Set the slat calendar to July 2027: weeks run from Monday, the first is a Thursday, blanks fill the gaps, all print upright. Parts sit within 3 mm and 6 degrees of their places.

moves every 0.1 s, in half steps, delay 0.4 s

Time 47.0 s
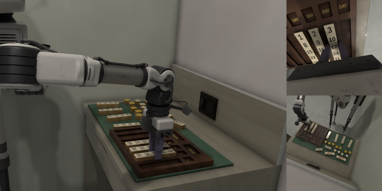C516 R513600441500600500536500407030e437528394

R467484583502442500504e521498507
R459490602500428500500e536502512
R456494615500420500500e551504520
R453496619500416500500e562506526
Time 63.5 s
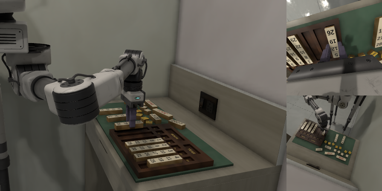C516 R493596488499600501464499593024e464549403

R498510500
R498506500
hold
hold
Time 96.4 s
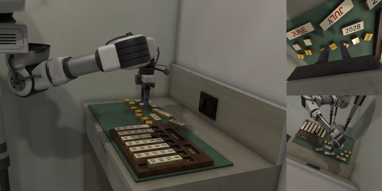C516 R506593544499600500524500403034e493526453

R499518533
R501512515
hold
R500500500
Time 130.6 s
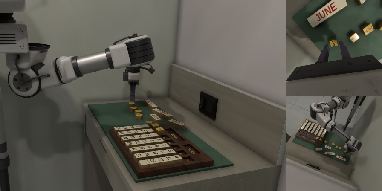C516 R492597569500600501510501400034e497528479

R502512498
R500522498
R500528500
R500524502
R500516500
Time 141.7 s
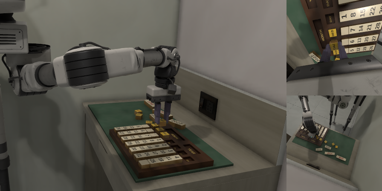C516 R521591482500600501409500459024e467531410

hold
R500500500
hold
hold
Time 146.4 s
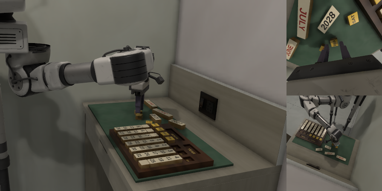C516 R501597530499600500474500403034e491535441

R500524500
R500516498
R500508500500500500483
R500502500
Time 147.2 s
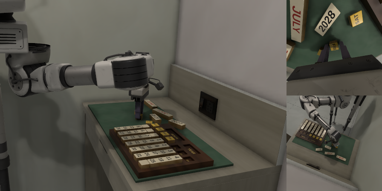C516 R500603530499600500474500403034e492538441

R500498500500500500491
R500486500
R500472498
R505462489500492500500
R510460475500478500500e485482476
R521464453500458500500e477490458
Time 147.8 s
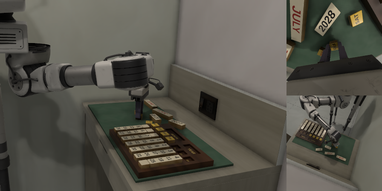C516 R500603530499600500474500403024e492538441

R530470429500438500500e468504440
R540478404500418500500e460520423
R545484389500404500500e452526420
R548492384500396500500e448534421
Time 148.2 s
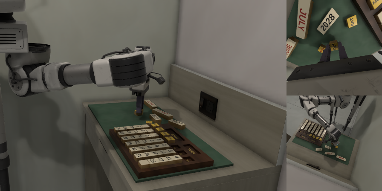C516 R501596528499600501481500402024e490535438

R548496384500394500500e448534431
R548500384498394500500e448534437
R549500382498394500500e451530446
R549502382498394500500e455528455
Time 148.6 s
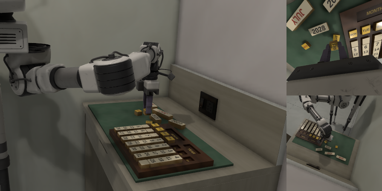C516 R509591509500600501536501407024e482538423

R548506386500398498500e454524459
R543510401500408498500e460502469
R535510418498422498500e468480479
R525512442498446498500e477488485
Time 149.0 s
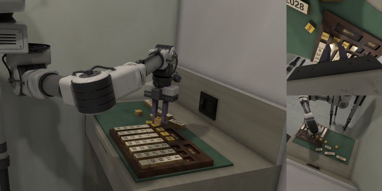C516 R519590484499600501590501457024e471545410

R514516464500466500500
R508512483500484500500
hold
R500500500
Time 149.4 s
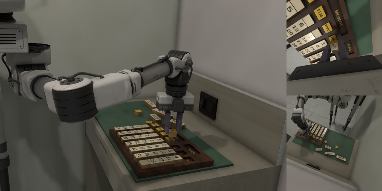C516 R527592465500600501599500515024e463547403

hold
hold
R500504500
R500510502
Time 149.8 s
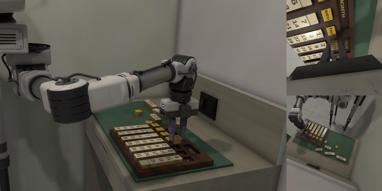C516 R530594458500600501593500536024e461548401

R500512502
R500512502
R500512500
R502512500
R502510500
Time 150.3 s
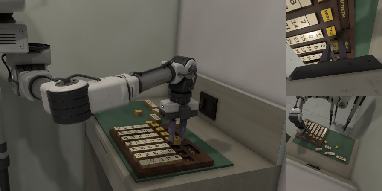C516 R530596458500600501593500536024e461548401

R500512500
R498512500
R500512500
R500508500
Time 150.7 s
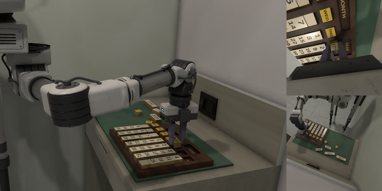C516 R530598458500600501593500536024e461550401

hold
hold
R500500500500500500510
R500500500500500500506
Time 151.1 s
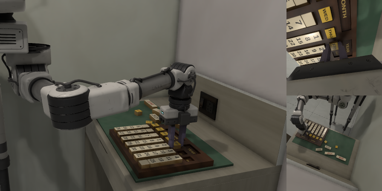C516 R530600458500600501593500536024e461551401

hold
hold
R500494500
R500484500
R499476506
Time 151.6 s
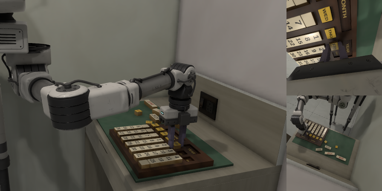C516 R530600458500600501593499536032e461551401

R495474515500502500500e505476505
R487476532500508500500e508476508
R480480551500512500500
R472486572500516500504
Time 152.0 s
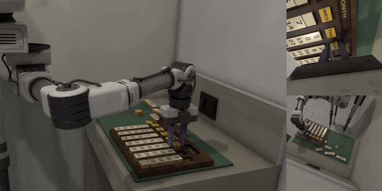C516 R530600458500600501593499536030e461551401

R466490589500520502500
R461494600500524502500e543486536
R460498604500524500500e544482541
R461502602500524500500e545482545
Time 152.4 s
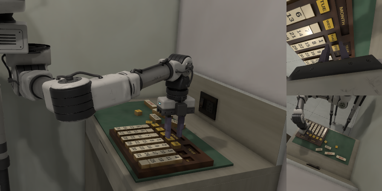C516 R528594463500600501595499533030e463547403

R461506602502522500500e548488552
R462508596502522500500
R467512583500520500500
R476514562500514500500
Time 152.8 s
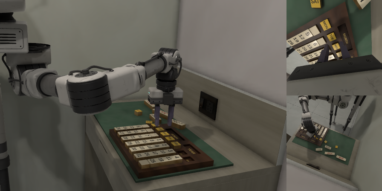C516 R520593485500600500599500516034e471544410

R485518542502508500500
R491516521502506500500
R496510507
R500502502500500500500
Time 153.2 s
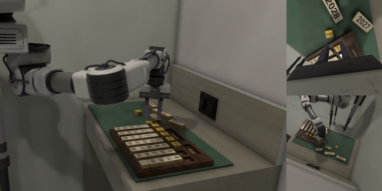C516 R512594505500600500600500500034e481542421

hold
hold
R500512498
R500522498e500506500
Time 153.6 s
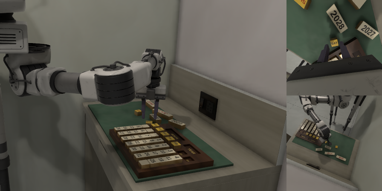C516 R510597510500600501600500495034e484544424

R500528500e500504500
R500524500e502508502
R500516500
R500508500500500500483
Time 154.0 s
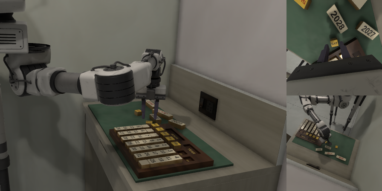C516 R510598510500600501600500496034e484544424

hold
hold
hold
hold
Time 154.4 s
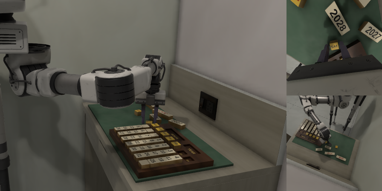C516 R510603510500600501600500496034e484546424

hold
R500498500
R500486500500500500491
R502472498
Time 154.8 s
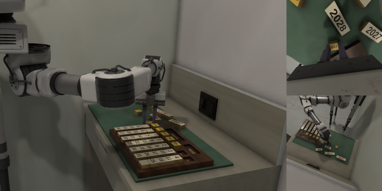C516 R510603510500600501600500496024e484546424

R505462489500506500500
R510460475500514500500
R519464451500528500500e472480467
R529470426500540500500e459480454
R538476402500552500500e447484443
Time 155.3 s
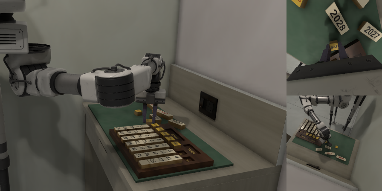C516 R510600510500600501600500496024e484545424

R544484387500560500500e441490442
R545492379500564500500e440492446
R546498377500566500500e445498453
R548500377498566500500e451502461
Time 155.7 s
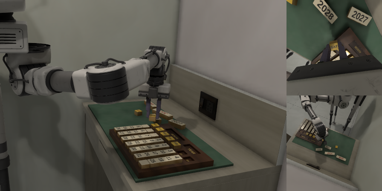C516 R514593501500600501597500477024e479541418

R547504381498564500500e456498468
R540510396500556500500
R534512413500546500500
R524514440498532500500
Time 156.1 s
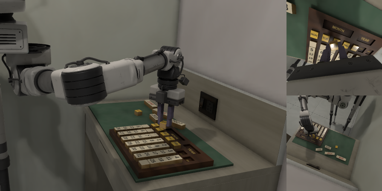C516 R522591479500600501581501441024e466539406

R515514462498520500500
R506510483500510500500
hold
hold
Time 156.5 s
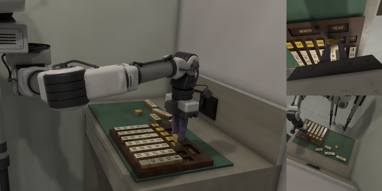C516 R532592454500600501545501411024e459540401

hold
hold
hold
R500504502
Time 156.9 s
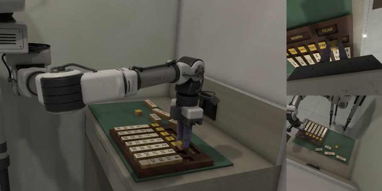C516 R534594448500600501536501407024e458542400

R502510502
R502512500e500500500
R500512500
R500510500
R500512500
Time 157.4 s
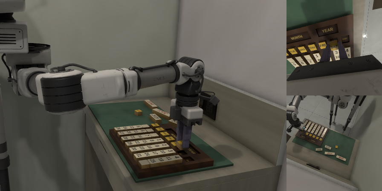C516 R534594449500600501536501407024e458542400

R500512500
R500512500
R500512500
R500512500
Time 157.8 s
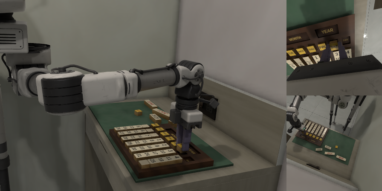C516 R534597449500600501537501407024e458542400

hold
hold
hold
R500500500500500500510
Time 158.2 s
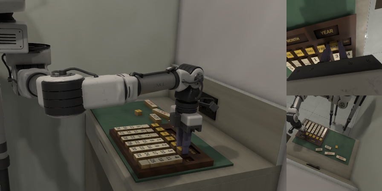C516 R534600449500600501537501407024e458544400

R500500500500500500506
hold
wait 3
R500494500
R500484500
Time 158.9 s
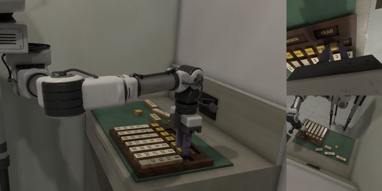C516 R534600449500600501537501407034e458544400

R499476506500498500500
R495474515500492500500
R488478534500480500500e508484508
R479482557500468500500e512482511
